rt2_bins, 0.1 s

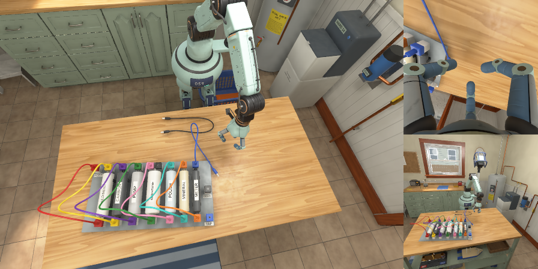R 564 43 136, 13 -12 -98, 24 97 -9, 46, tips 0 -36 138, 25 14 133, -25 14 133. Base. Camera 884 -197 937, -42 12 -90, 19 98 4

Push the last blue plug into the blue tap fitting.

0 135 123 122 126 128 143 197 128 128 128 129 129 128 128 128 128 128 128 128
